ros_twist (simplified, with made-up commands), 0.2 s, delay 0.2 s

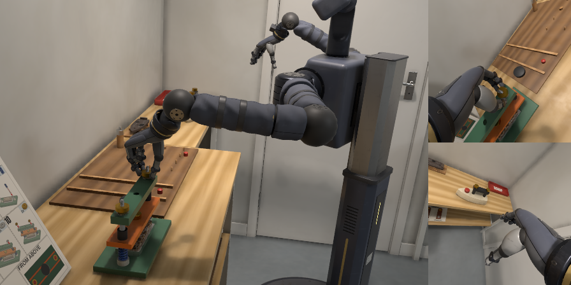R 539 -324 279, 0 0 -100, 100 1 0, 96, tips 15 -12 123, 21 106 124, 4 106 125, -13 107 122, -28 104 102. L 198 679 160, 1 0 -100, -99 -11 -1, 24, tips 13 -26 124, 24 -66 125, 6 -63 125, -10 -43 56, -22 -41 51. Base. Camera -587 1397 621, 59 -74 -33, -77 -64 6

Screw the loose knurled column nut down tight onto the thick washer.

right_twist: {linear: {x: 0.000, y: 0.000, z: 0.000}, angular: {x: 0.00, y: 0.00, z: 0.00}}
right_gripper: {position: 0.096}
right_thumb: {thumb_x: 0.000, thumb_y: 0.000, thumb_z: 0.000}
right_index: {index_x: 0.000, index_y: 0.000, index_z: 0.000}
right_middle: {middle_x: 0.000, middle_y: 0.000, middle_z: 0.000}
right_ring: {ring_x: 0.000, ring_y: 0.000, ring_z: 0.000}
right_little: {little_x: 0.000, little_y: 0.000, little_z: 0.000}
left_twist: {linear: {x: 0.000, y: 0.000, z: 0.000}, angular: {x: 0.00, y: 0.00, z: 0.00}}
left_gripper: {position: 0.041}
left_thumb: {thumb_x: 0.005, thumb_y: 0.019, thumb_z: 0.000}
left_index: {index_x: 0.000, index_y: -0.023, index_z: 0.000}
left_middle: {middle_x: 0.000, middle_y: -0.034, middle_z: 0.000}
left_ring: {ring_x: 0.001, ring_y: 0.003, ring_z: 0.020}
left_little: {little_x: -0.002, little_y: 0.005, little_z: 0.015}
cmd_vel: {linear: {x: 0.000, y: 0.000}, angular: {z: 0.00}}
